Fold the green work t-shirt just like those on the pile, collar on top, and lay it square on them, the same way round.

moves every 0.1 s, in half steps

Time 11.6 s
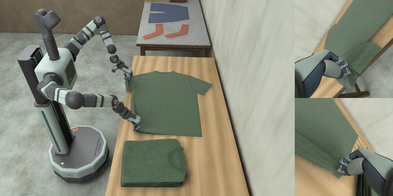C542 R478787497500600500600500493000t512531606i518543606m502543606r489539602e405700466 L460785619500600500400500507000t513470605i518459605m504459605r490461602e409687664

R497498501
hold
hold
R496498500 L498498499
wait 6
R491498501501500503500 L489498500500500504500
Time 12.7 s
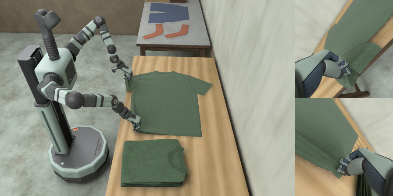C542 R477787497500600500600500493000t512531606i518543606m502543606r489539602e405700466 L459785619500600500400500507000t513470605i518459605m504459605r490461602e409687664

R482498502502500507500 L480494501502498507500e497498503
R473496503501500509500 L473492503501500509500e494496504
R469496503500500511500 L471492504500500511500
R464496503501500513500 L466492504501500513500
R463498503501500515500 L464490503502500516500
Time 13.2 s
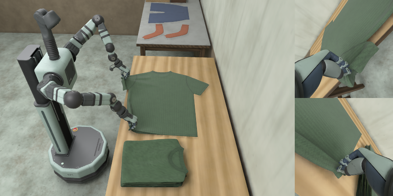C542 R470787498490599501599510493000t512531606i518543606m502543606r489539602e403698465 L452783620490599501401490507000t513470605i518459605m504459605r490461602e407685665

R461496502501500515500 L463490503502500516500
R460496504502500516500 L461490502502500516500
R460496504502500518500 L458490503500500517500
R460496504502500518500 L460490504500500517500
R460496504501500515500 L460490504501500515500
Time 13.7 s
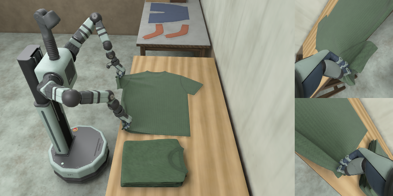C542 R460786499476597502597524493000t512531606i518543606m502543606r489539602e402695465 L443781620476597501403476507000t513470605i518459605m504459605r490461602e404681665

R462496505501500515500e495500496 L463490503502500516500
R464496503501500515500e497500497 L465490502503500514500
R467498502501500513500 L470492501501500513500
R474496501500500511500 L473494503500500511500
R478498502501500509500 L477496504501500509500
